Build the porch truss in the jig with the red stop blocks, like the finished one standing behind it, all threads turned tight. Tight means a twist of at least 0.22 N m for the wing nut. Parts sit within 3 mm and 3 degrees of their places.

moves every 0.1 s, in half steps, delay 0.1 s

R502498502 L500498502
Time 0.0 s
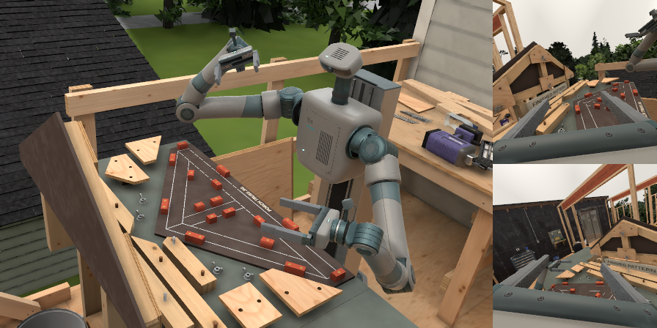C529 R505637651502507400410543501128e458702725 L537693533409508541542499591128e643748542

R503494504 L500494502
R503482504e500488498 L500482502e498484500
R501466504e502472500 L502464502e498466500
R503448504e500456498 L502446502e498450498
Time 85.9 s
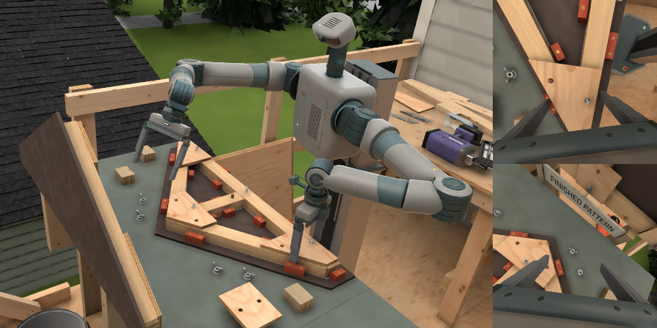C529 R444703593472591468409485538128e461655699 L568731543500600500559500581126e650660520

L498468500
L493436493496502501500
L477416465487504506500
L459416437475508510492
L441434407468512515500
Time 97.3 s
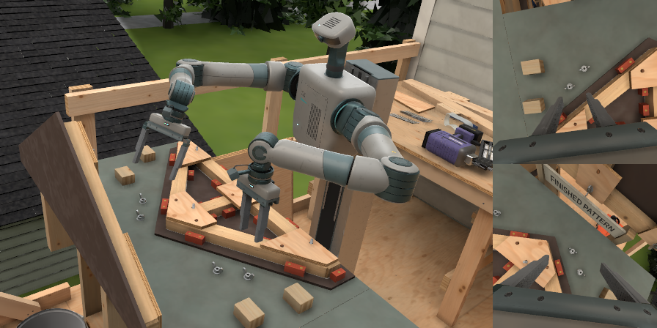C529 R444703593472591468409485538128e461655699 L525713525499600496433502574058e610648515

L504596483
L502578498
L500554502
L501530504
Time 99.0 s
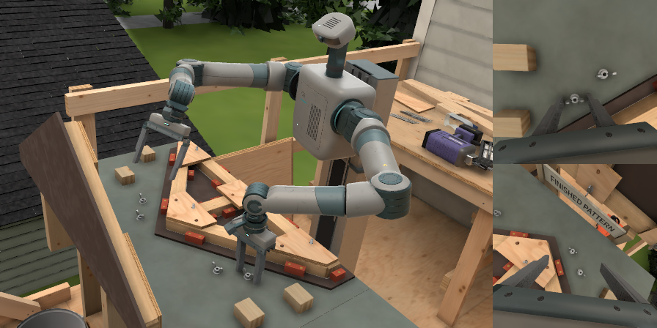C529 R444703593472591468409485538128e461655699 L526741521500600500427500569057e609657514

L500498502500500500460
L501498504500500500490
L503498504500500500490
L503498504500500500490
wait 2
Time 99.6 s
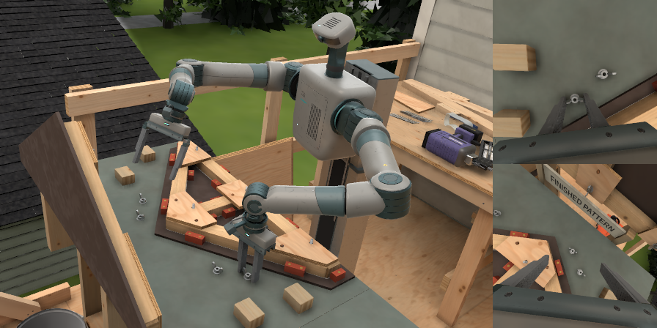C529 R444703593472591468409485538128e461655699 L526741521501600500427500569043e609657514

L500498502
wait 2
L500466502
L500432502
L503394504e504466501
L511380509e512458502
L538390525500498500500
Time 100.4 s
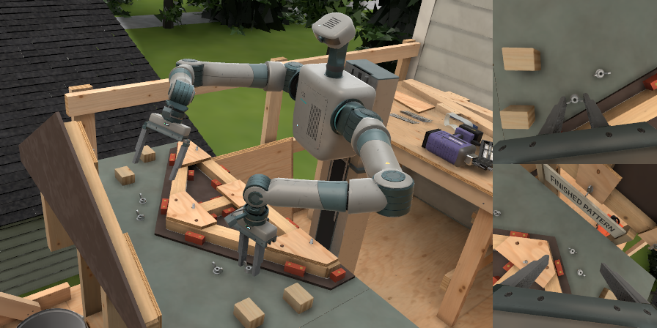C529 R444703593472591468409485538128e461655699 L526733521500600500427500569043e610654514

L568414541500496500500
L597450557500494500500
L612476565
L619492570502494498500
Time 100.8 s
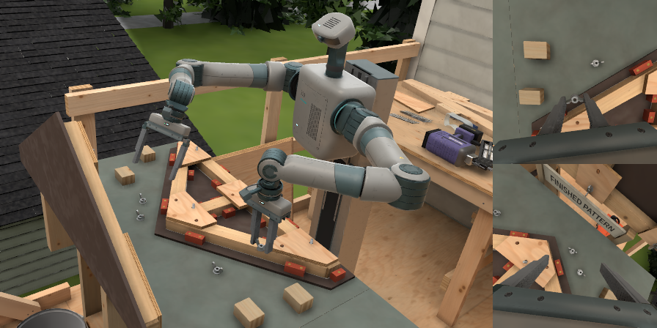C529 R444703593472591468409485538128e461655699 L538716528499600499426500567043e625651515

L619498572502494498500
L617500573502494498500
L615502571502494498500
L606508564502494498500
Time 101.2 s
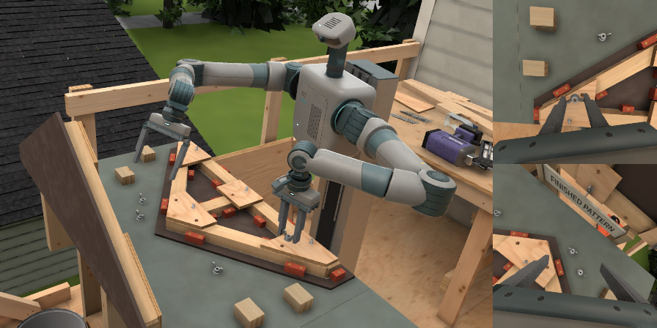C529 R444703593472591468409485538128e461655699 L555716538499600499424500565043e638655517

L588516554
L562526538502496500500
L535530521
L516522510
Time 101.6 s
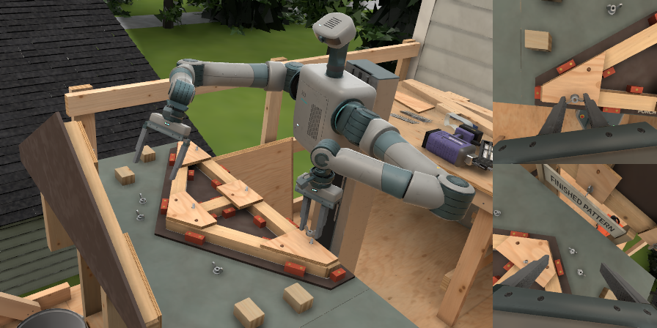C529 R444703593472591468409485538128e461655699 L572719548499600500422500562043e653660521

hold
L501502504
hold
hold
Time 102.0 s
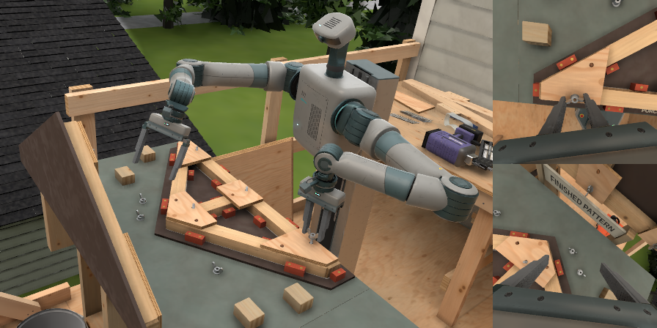C529 R444703593472591468409485538128e461655699 L573721549500600501421499562043e654660522

hold
L503502504498500498500
L503506504
L503508504
L501510504
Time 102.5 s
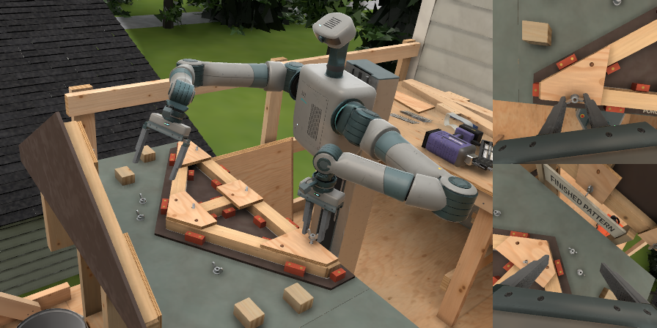C529 R444703593472591468409485538128e461655699 L573723549500600500421500562043e653660521

L500512502
L500512502
L500512502500502502500
L501506504500516502500
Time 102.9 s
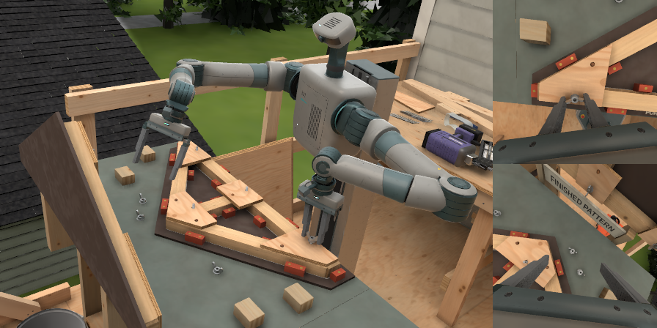C529 R444703593472591468409485538128e461655699 L573725549500600500422500562043e653660521

L503502504500534500500
L501498504500568500500
L503498504500598500500
L503498504500620500500
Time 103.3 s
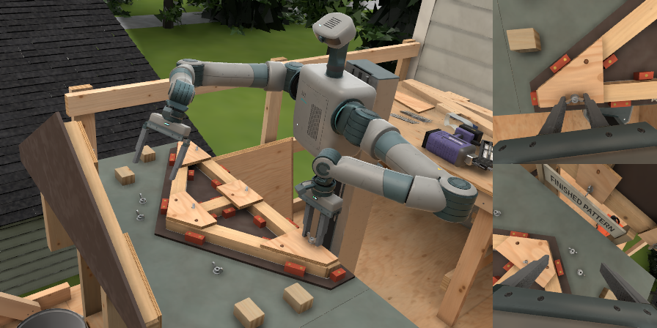C529 R444703593472591468409485538128e461655699 L573725549500600500440500580043e653660522

L502498502500628500500
L502498502500620500500
L502498502500604500500
L500498502500568500500
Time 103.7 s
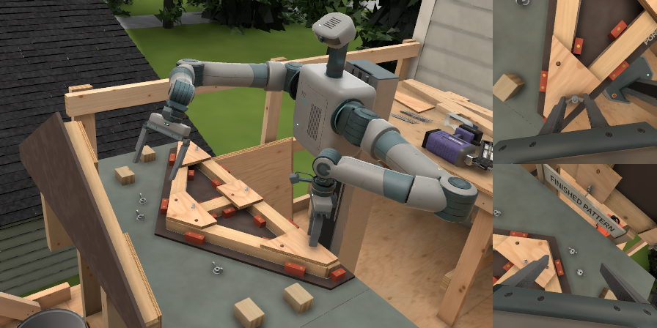C529 R444703593472591468409485538128e461655699 L573726549500600500516500599043e654660522

L500498502500536500500
hold
hold
hold
